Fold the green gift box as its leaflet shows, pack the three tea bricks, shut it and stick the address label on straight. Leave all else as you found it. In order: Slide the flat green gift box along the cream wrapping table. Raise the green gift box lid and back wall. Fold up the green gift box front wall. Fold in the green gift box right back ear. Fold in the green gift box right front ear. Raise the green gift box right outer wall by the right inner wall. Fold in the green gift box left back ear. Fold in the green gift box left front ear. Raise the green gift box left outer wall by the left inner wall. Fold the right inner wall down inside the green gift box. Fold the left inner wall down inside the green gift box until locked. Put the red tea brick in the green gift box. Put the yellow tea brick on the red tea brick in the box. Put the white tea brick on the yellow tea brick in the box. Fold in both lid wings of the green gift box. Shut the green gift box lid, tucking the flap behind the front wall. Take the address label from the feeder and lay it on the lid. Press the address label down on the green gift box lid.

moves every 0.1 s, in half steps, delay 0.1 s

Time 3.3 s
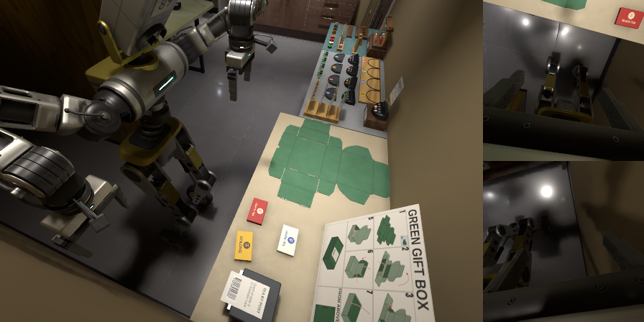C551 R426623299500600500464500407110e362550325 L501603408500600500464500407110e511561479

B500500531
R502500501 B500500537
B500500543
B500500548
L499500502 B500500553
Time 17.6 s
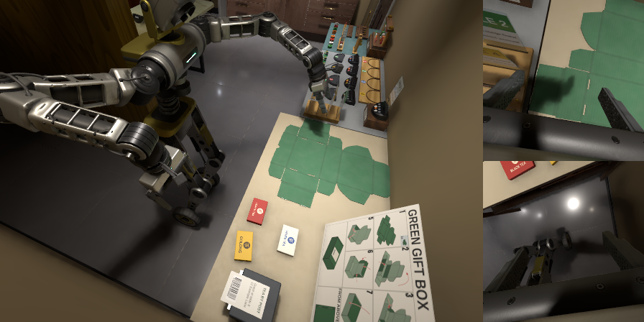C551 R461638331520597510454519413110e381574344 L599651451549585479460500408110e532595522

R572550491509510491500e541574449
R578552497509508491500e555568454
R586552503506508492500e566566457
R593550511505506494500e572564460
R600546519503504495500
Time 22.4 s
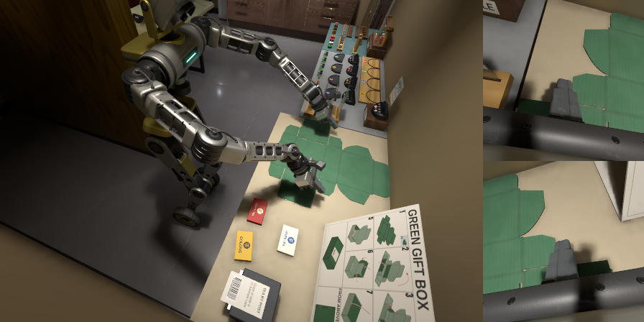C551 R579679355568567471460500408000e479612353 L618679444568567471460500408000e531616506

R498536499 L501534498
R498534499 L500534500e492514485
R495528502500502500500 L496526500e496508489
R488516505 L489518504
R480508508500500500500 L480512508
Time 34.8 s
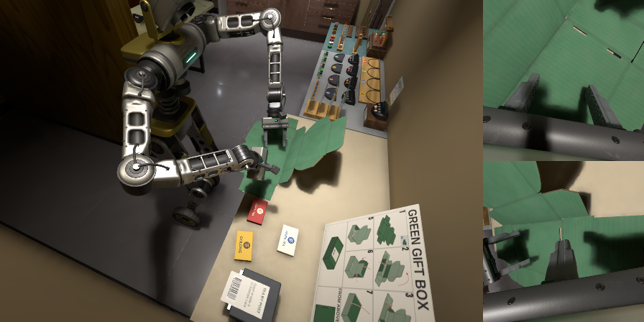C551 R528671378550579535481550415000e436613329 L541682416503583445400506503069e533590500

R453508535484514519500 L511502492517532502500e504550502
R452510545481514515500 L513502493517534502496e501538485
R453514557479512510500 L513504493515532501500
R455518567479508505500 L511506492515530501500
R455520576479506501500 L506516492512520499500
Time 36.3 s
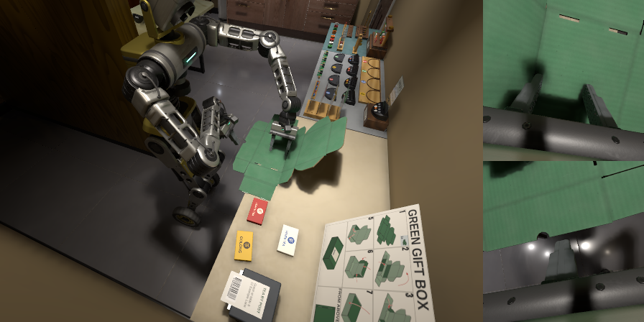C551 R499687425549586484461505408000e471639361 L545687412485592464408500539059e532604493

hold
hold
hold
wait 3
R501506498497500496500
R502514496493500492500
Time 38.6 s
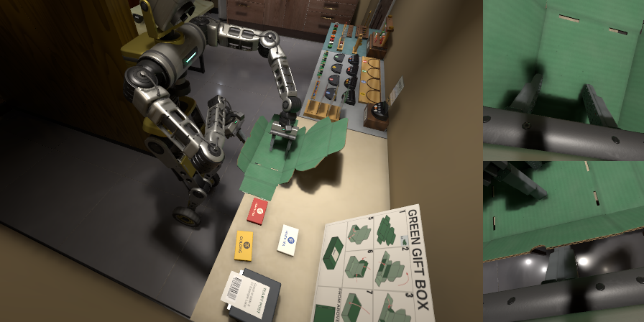C551 R510680420557579477462500407000e474634361 L545687412484592464408500538060e532604493

R556480477502500505500
R559498476504500506500
R557510475504502506500
R546516480e501490494
R529514488501500503500
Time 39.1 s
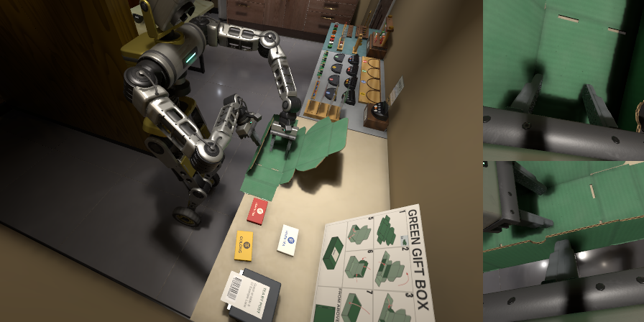C551 R524677414552583479462500408000e475629357 L545687412485592463408500538059e532604493

R503494490
R482472487
R476460468510500503500
R480456452521498506500
R489458436529498510500
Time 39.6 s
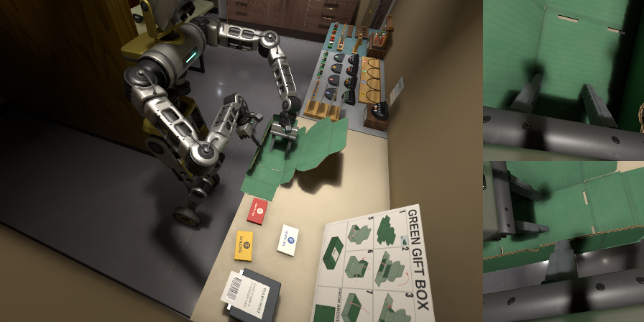C551 R521670407550586486463507407000e468623347 L545687412485592463408500538059e532604493

R498464429532496512500e414456421
R505470428535496511500e413454434
R515472429535496511500e420464451
R534482428529496508500
R551498425526496506500
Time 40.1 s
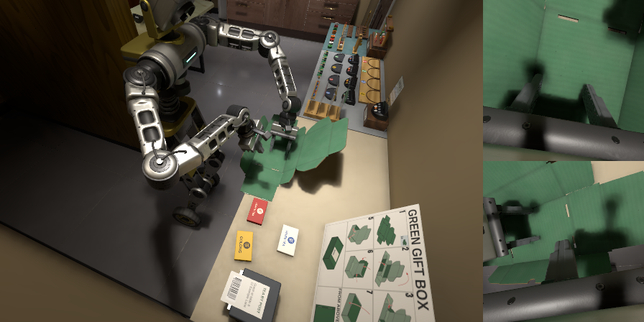C551 R524662388542590515464531412000e447614332 L545687412485592463408500538059e532604493

R563506424524494505500
R567508424522494505500
R568508427522494505500
R567514429520494505500
R565532443514496503500
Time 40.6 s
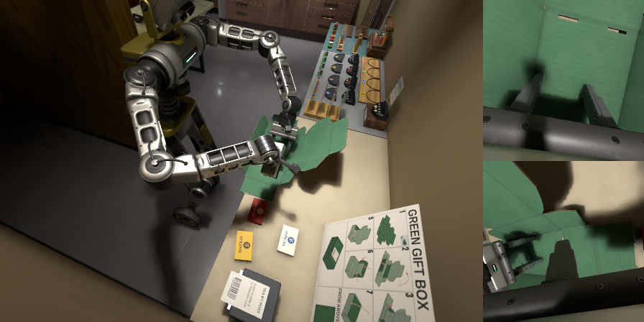C551 R542664367536586536467548419000e451615334 L545687412485592463408500538059e532604493

R562556462508498502500
R552576490
R537580516500500500500
R501550525e503516508
R466510523
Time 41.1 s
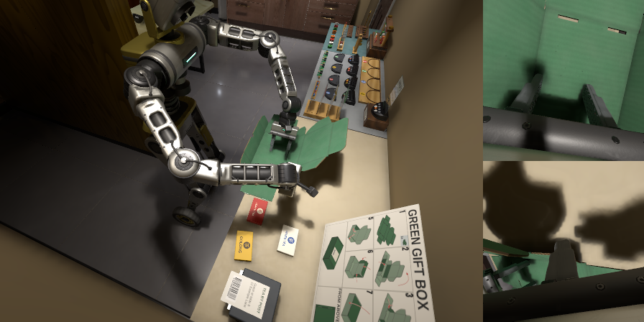C551 R553679365535584541467552421000e462622342 L545687412485592463408500538059e532604493

R445482528
R440478544
R456478561
R475480572499498502500
R497488577496500503500
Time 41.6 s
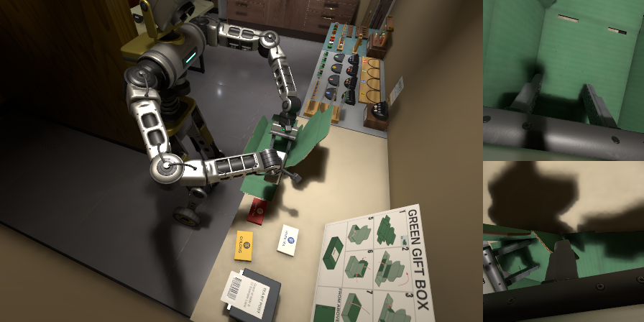C551 R540674378535585540467551420000e452620336 L545687412485592463408500538059e532604493

R514500574492500503500
R529514566491500504500e557502533
R539524556491500504500e562502540
R539526538492500503500
R529520522495500502500
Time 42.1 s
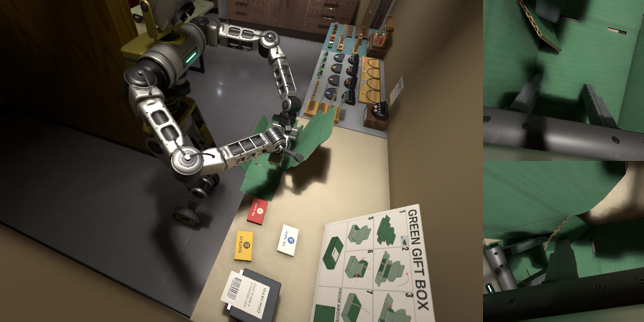C551 R548677395533589533466543417000e466621344 L545687412485592463408500538059e532604493

R502500505
R472476497
R445454490500500500500
R424442486
R416446485503500499500
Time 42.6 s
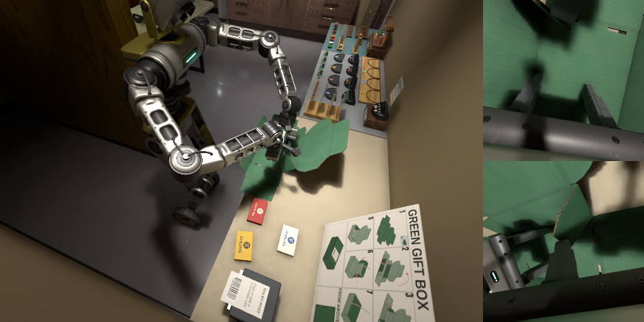C551 R539669394533589531465542416000e459618339 L545687412485592463408500538059e532604493

R412456483505500498500
R407478480510502494500
R404496476513504488500
R401506475515504488500
R403508476516504486500
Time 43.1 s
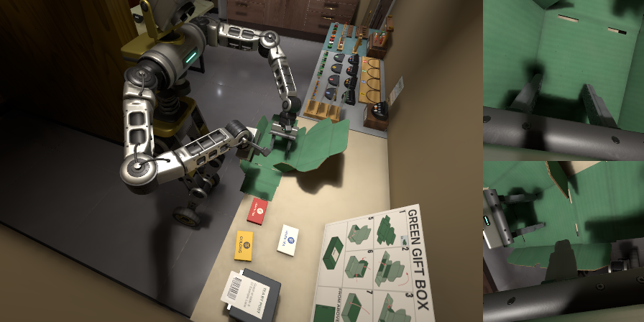C551 R513664389541583538467552421000e431613328 L545687412485592463408500538059e532604493

R410520479515504488500
R424536482512502490500
R454562490507502495500
R481582502
R504570515
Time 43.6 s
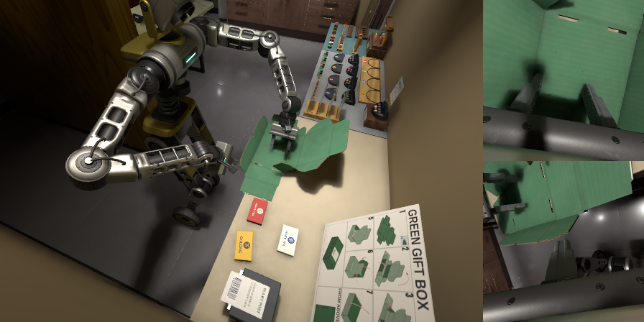C551 R496674386548576544470561427000e411606328 L545687412485592463408500538059e532604493

R516546522
R515522514
R507508504500500500500
hold
R500500500
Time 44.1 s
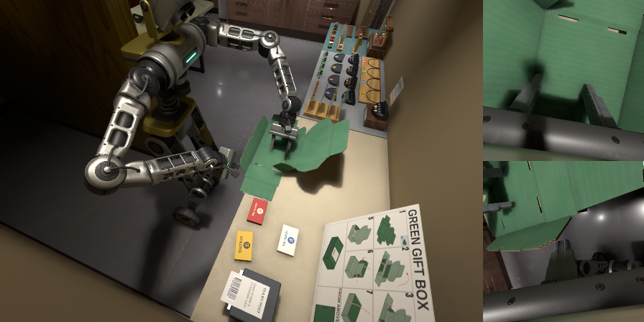C551 R498683389548576544470562427000e416613328 L545687412485592463408500538059e532604493

R503498499e504492497
R515494492
R531488487500498500500
R551480488
R567472491
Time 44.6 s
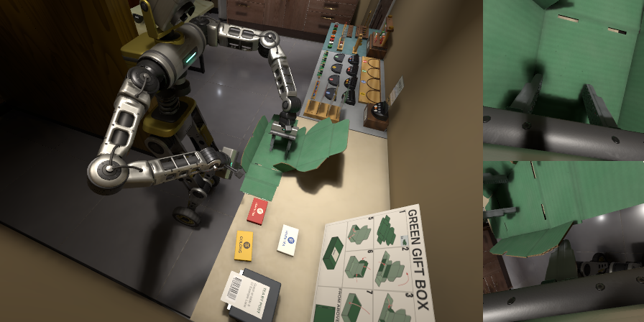C551 R505680387548576545471562427000e420613328 L545687412485592463408500538059e532604493

R572470507499500502500
R568474525496500503500
R555482546489500504500
R540492558481500506500
R522502567479500507500
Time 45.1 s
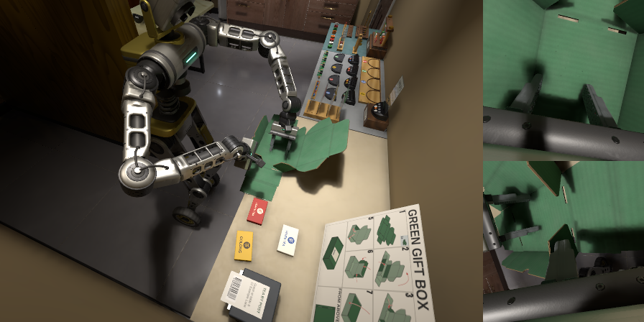C551 R520674394545580540469556423000e434618330 L545687412485592463408500538059e532604493

R507510571479500507500
R494514557484502505500e555518528
R488512537489502504500e534508517
R496496504
R505474478
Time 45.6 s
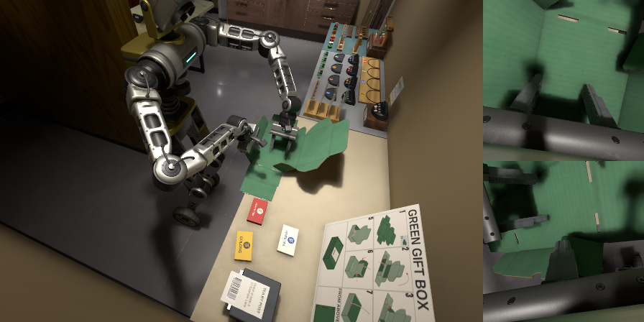C551 R520676407541587527466542416000e452623337 L545687412485592463408500538059e532604493

R502452452
R494442436498498499500
R477462435493500496500
R459494439487504494500
R447528442481508488500
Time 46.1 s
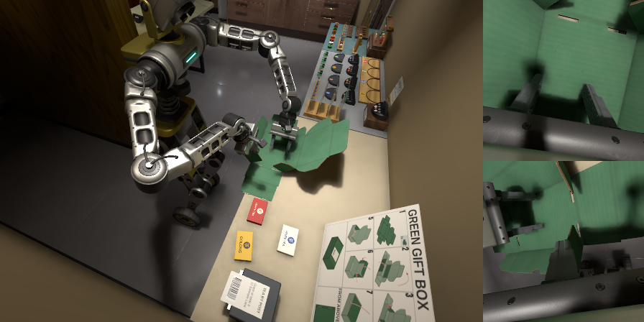C551 R515666392544587522466539414000e439615330 L545687412485592463408500538059e532604493

R440550445476508486500
R443562453475508483500
R456566462474510480500
R478576473476510477500
R499580484479508476500
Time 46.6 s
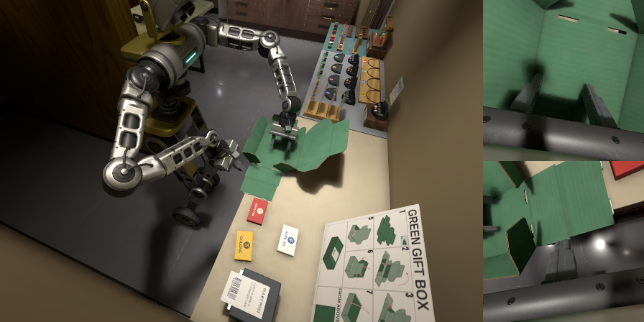C551 R502683381559581498464524410000e424619329 L545687412485592463408500538059e532604493

R515574488485506481500e512548517
R528562485491504487500e518534513
R530544486
R522524488
R512498490
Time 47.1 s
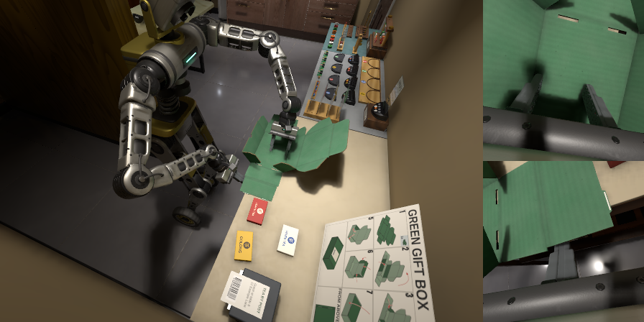C551 R507697378567574490463521409000e427627333 L545687412485592463408500538059e532604493

R505472494503500499500
R500448496507498499500
R499434497513498502500
R504428506515498505500
R512428517516496508500
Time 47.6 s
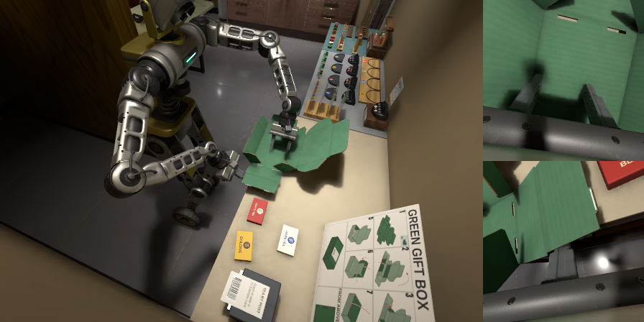C551 R508684377566575497464528411000e424619330 L545687412485592463408500538059e532604493

R519434530513496509500
R527440540512496511500
R530450551510494512500e558494505
R530460556508494511500
R525474548504496509500
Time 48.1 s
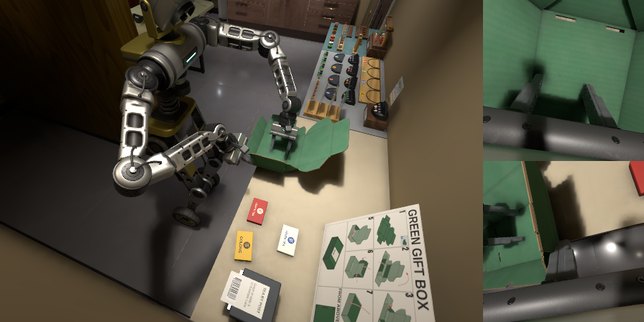C551 R513670387558581508465534413000e432616329 L545687411485592463408500538059e532604493

R519482539504496506500
R512488522
hold
hold
hold
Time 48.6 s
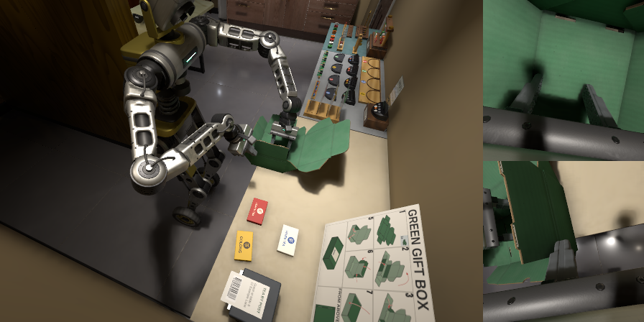C551 R516667393555583510465534412000e441617331 L545687412485592463408500538060e532604493

hold
R495506484499502497500
R486512466498504495500
R474526449496504491500
R464536444494504490500
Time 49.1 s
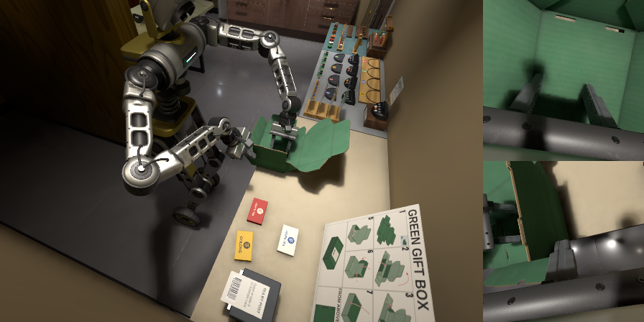C551 R514669388558581508465534413000e437617330 L545687412485592463408500538060e532604493

R453534456496500498500
R448524474497498510500
R458500494496496521500
R473476513497494528500 L496512503
R492458525498492530500 L497504501
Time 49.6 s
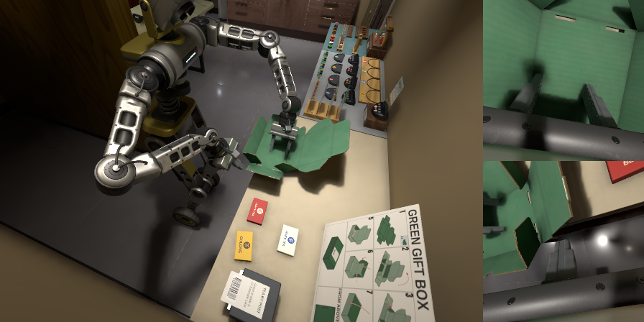C551 R502673381552585506464528411000e423613328 L545687412485592463408500538060e532604493

R507450530495492531500e578492506 L499492502
R528448534496494530500e598492514 L504462504500498500500
R546452537497496528510e609490524 L509430509500496500500
R558464536496496525500e610494535 L508416515500496500500
R562476536495496522532e604496543 L508420520501494503495
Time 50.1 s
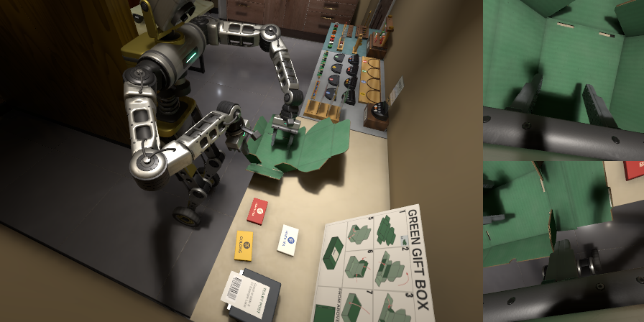C551 R509660390526596506463516408000e444610330 L546677413485592463407500537060e533599495

R569488537497498519500 L512438524501486507500
R573500537495500518540 L516458526499478511495
R574506535494500517540 L519474530500470513500
R574508535495498515538 L519482530500468513494e499484529
R567518532495500513500 L519488530499468515500e497484528
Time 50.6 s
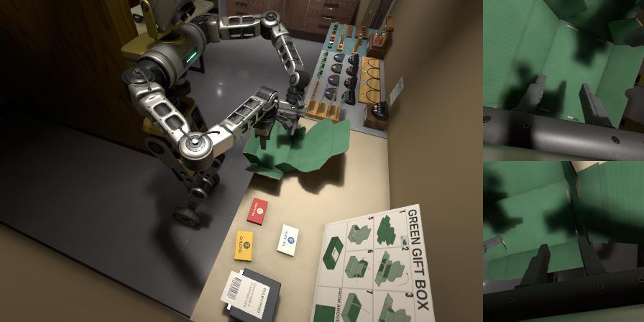C551 R530659400506600502463504407071e475610349 L550663421485591460402491515044e533589506

R557532524496500512504 L520488530499466515495e498492530
R539556515 L520486530499466515500e497494532
R522578509499500502500 L520486530500468513495
R508592502 L521488529502468514500
R503592499 L523490530499466515495
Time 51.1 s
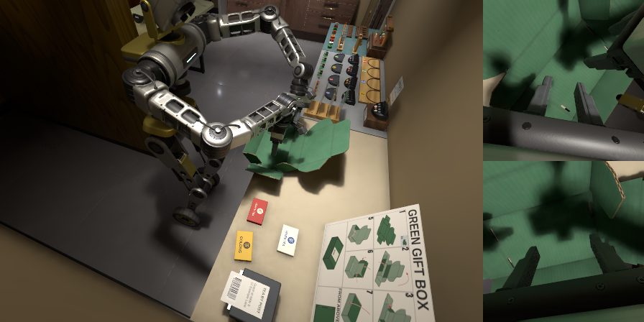C551 R540676405500600500463500407075e483616360 L556660429486589456404477484034e532587514

R501576498e495528509 L526494529499466515500
R500554500 L526496529499468515494
R500534500 L529500528500468513500
R500524500 L529504526500466513495
R500514500 L532506525499466515500
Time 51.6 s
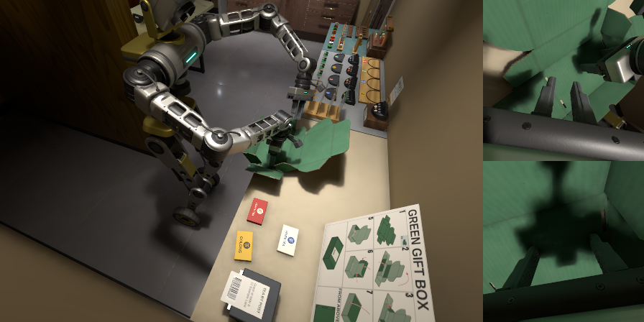C551 R540688404500600500463500407075e482622362 L564659437489586451418464455018e532587520

L537510525499468515495
L538510526499468515500
L537510528501466516496
L537512525501466516500
L537512523500466513500
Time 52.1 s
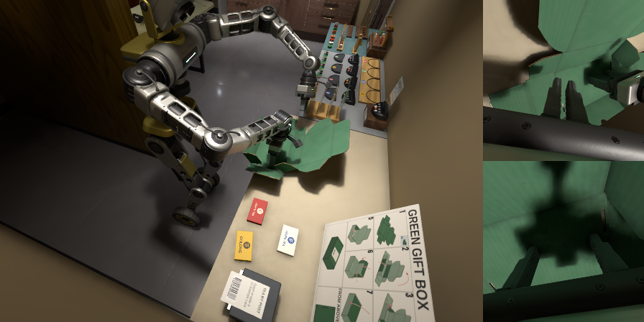C551 R540688404500600500463500407075e482622362 L573661444492585448442454433008e531590522

L537510523500468513500
L536510522500468513492
L529510519499474511500
L522508513500482509500
L513504506
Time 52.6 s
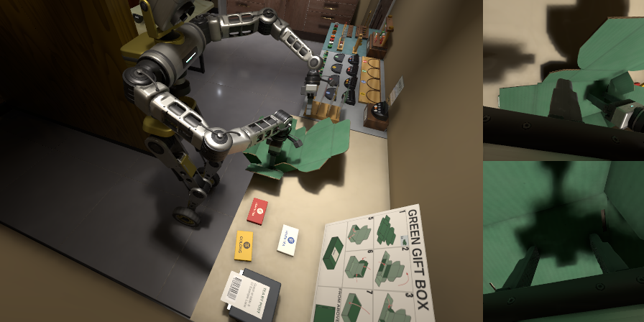C551 R540688404500600500463500407075e482622362 L582663449497584446467448421000e532593523

L504502502500498500500
hold
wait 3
L503502499
L504502497
hold
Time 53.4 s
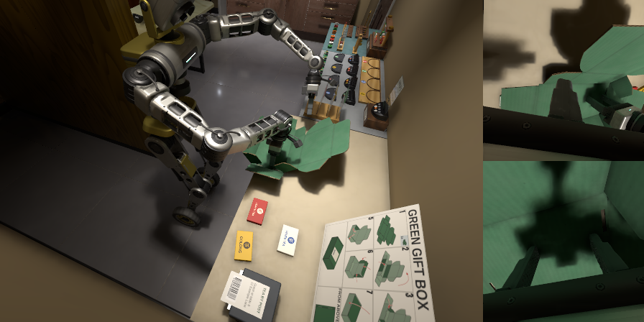C551 R540688404500600500463500407075e482622362 L582663450498584446468448421000e532593523

L503502499
hold
hold
L509520496
L517540488500498500500
L522562480500496500500
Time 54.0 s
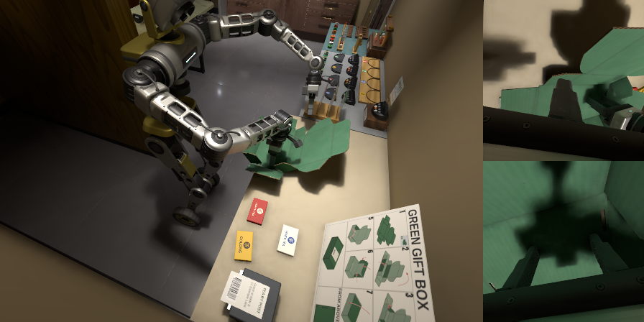C551 R540688404500600500463500407075e482622362 L583665449498584446468448421000e532594522

L522572473500496500500
L504564475
L480540481500498500500
L460506500
L448480514
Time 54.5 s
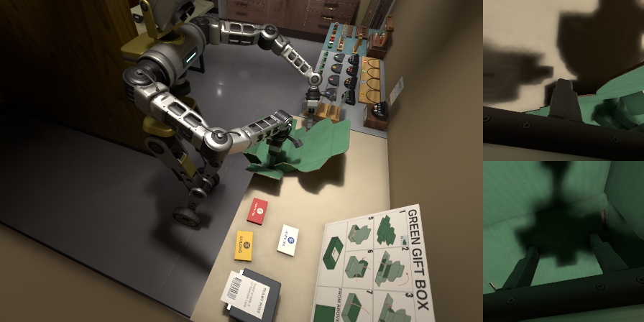C551 R540688404500600500463500407075e482622362 L583680443499584446470448420000e533603516

L437474509
Re497508501 L435478492e494452530
L442480468502500501500e498458504
L449484454504500500500e502474487
L460494442507502499500
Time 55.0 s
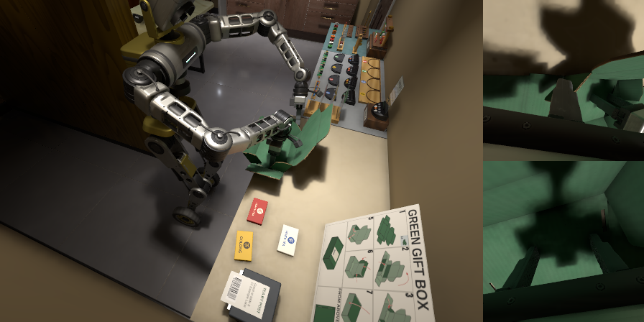C551 R540688404500600500463500407075e482622362 L567673441500585447470449419000e532593522

L473504437508500497500
L488518436508500497500
L496528437507500499500
L505528451507500499500
L508520471505500498500
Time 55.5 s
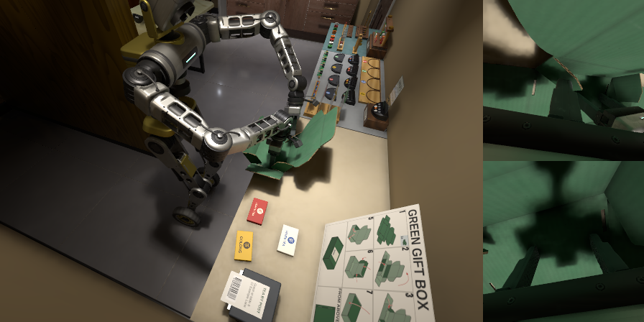C551 R540688404500600500463500407075e482622362 L561676426501588453469456416000e533592508

L497500496
L482478522e499482533
L467456544
L454444555e486454580
L446446562497500501500e480468593
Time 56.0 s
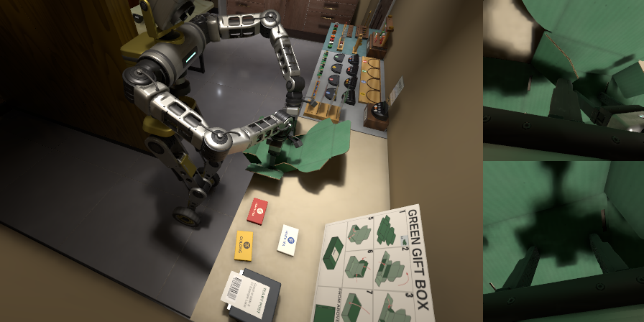C551 R540688404500600500463500407075e482622362 L557671429502589455469458415000e532586515

L444456566496500500500e474480597
L443474572491498500500e467502606
L442492576486498502500e457524613
L441504578483498503500e443544621
L441510578482496500500
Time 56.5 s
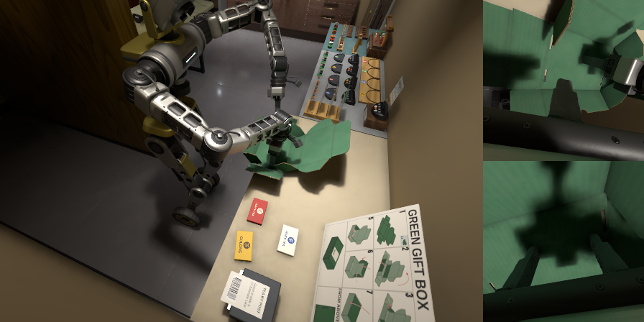C551 R540688404500600500463500407075e482622362 L541663449503585447470450419000e522589545

L442512574480496499500e418546604
L445522569482496500500e415544589
L462546553488498501500e439534554
L476570530495498502500e472534520
L487584503e511534492
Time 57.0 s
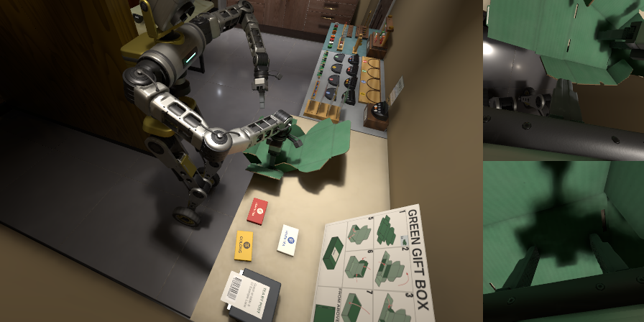C551 R540688404500600500463500407075e482622362 L528669466506576436472439426000e506597564

L498580481500500500500
L520540470
L543494468
L553468466
L550462458
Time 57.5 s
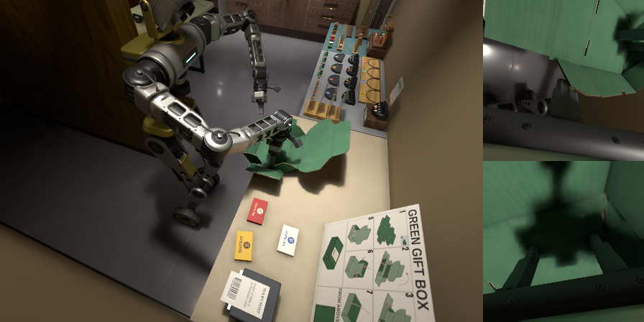C551 R540688404500600500463500407075e482622362 L531682462506576435473439426000e513603558

L539464446503500499500
L523470436505500498500e544484444
L506482431511500496500e548480432
Re499506502 L490492432519500494500e546490427
L472504439521500493500e539502428
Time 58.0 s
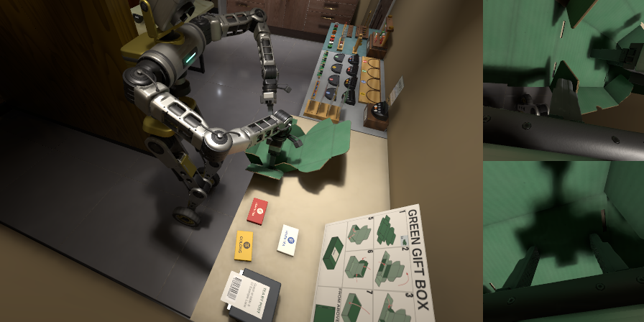C551 R540688404500600500463500407075e482622362 L538674445507580440471444422000e525599540

L464514448517500493500e531508430
L475512470509498496500
hold
hold
hold
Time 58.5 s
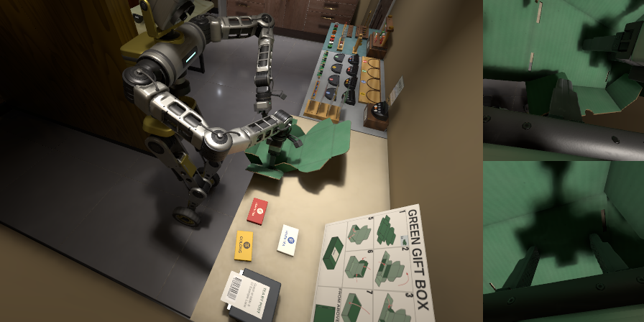C551 R540688404500600500463500407075e482622362 L532675436511585449469454417000e529600530

hold
hold
hold
L500504500502500501500
hold
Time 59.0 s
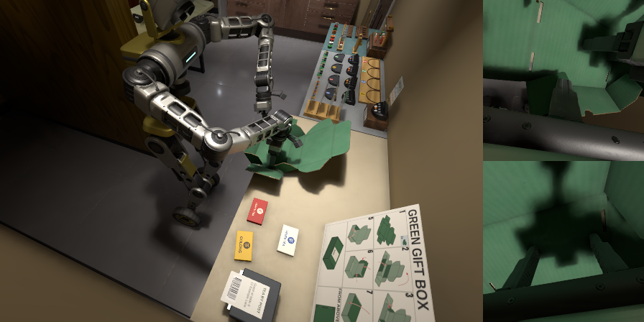C551 R540688404500600500463500407075e482622362 L532675436511585449469454417000e529600531

hold
hold
hold
L490508493503500499500
L480512490506500496500
L495496497505502498500
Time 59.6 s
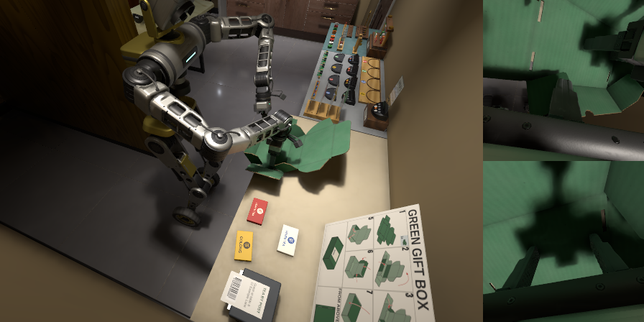C551 R540688404500600500463500407075e482622362 L531676436511586450469455416000e530601529

L519474512
L537454532
L543444548501498498500
L532460561502498492500
L517492569505496487500
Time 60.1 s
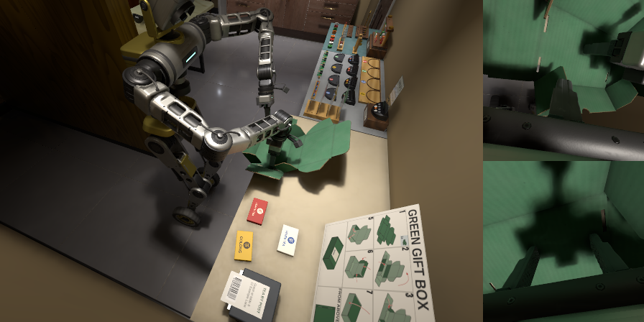C551 R540688404500600500463500407075e482622362 L535668442513587452469458415000e528595535

L502526577508492479500e469510554
L489548580510490471500
L489558571509492469500
L493566559506492470500
L502578537503490468500
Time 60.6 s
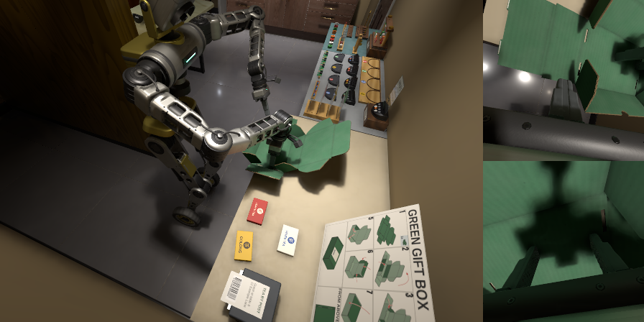C551 R540688404500600500463500407075e482622362 L536676463537584460466472410000e518603552

L508586515500492469500e500574482
L521578499499496475500e507562472
L530562493499498484500e509542473
L532542494
L525524495
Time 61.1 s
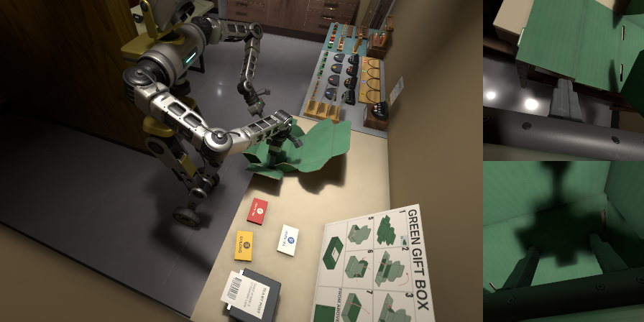C551 R540688404500600500463500407075e482622362 L540696466556574462466479408000e519617546

L514498498499500502500
L508474502497500501500
L503450504494500504500
L500434500493502510500
L499428493493502514500e495446524
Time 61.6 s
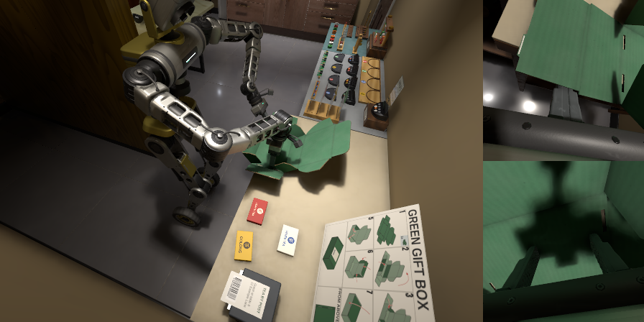C551 R540688404500600500462500407075e482622362 L542690466554574460466475409000e517611551

L497428479492504516500e503446508
L496434464494504517500
L495442453498504517500
L491452442501506516500
L487462437502506514500
